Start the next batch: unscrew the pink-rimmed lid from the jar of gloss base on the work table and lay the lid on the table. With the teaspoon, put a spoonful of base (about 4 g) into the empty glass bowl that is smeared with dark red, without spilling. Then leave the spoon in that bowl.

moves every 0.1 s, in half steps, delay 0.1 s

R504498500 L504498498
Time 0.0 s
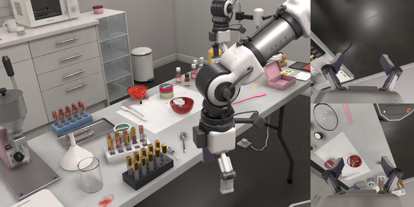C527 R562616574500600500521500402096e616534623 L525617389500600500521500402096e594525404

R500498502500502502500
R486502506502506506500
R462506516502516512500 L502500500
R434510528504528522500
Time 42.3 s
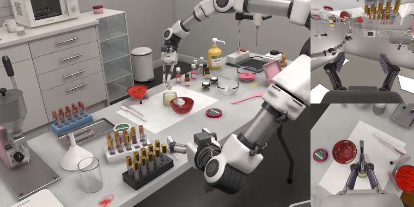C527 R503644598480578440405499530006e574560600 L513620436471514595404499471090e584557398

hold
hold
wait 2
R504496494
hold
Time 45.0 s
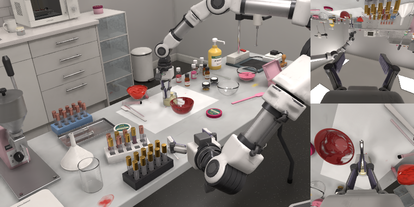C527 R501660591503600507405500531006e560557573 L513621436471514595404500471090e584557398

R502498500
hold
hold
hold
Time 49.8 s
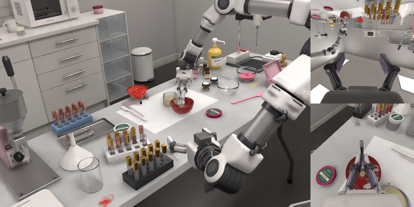C527 R517657576476562426405500531006e576558601 L513620437471514595404499471090e584557398

R496522480552500484500
R498518486546500486500
R500514490532500490500
R500508494520500494500
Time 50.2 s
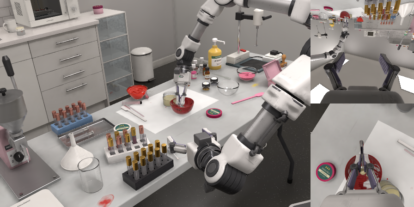C527 R516662572485586451405500530006e571551593 L513621436471514595404499471090e584557398

hold
hold
R504498498500500500500
hold
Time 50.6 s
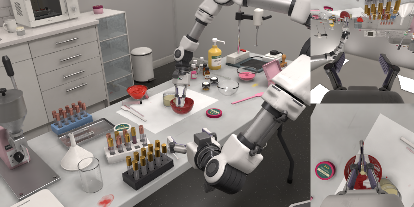C527 R516663572486589456405500530006e570551592 L513620437471514595404499471090e584557398

hold
hold
hold
R502498502
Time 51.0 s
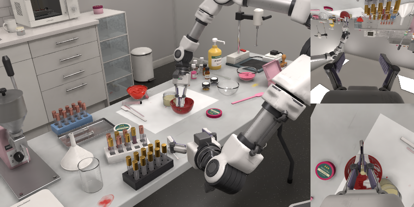C527 R516663572486589456405500530006e570551591 L513620436471514595404499471090e584557398

hold
hold
hold
R504498498500500500512
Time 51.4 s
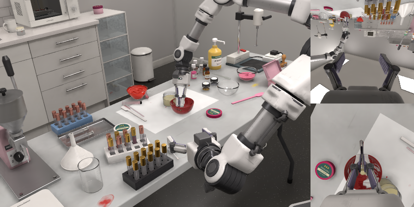C527 R516663572486589456405500530006e570551591 L513620436471514595404499471090e584557398

hold
hold
hold
R502494500
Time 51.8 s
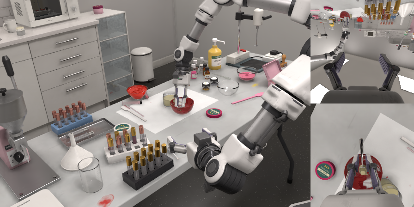C527 R516663572486589456405500530018e570551591 L513620437471514595404499471090e584557398

R502490502
R504478504
R506460508
R508440514
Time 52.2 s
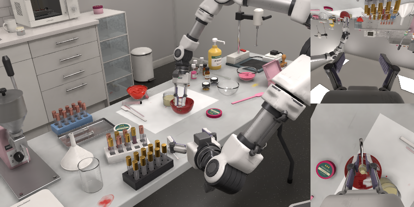C527 R516661573486589456405500530018e573548594 L513621436471514595404499471090e584557398

R508428518502500500500
R504426528508498498521
R496434544516494494500
R484450564530490490540
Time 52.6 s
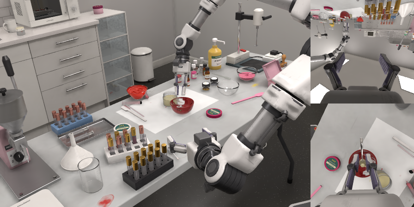C527 R517647578487590459405500530023e580540600 L513620437471514595404499471090e584557398

R470468584546486488536
R462486596558484486531
R460500596560484486500
R466518580552486490510
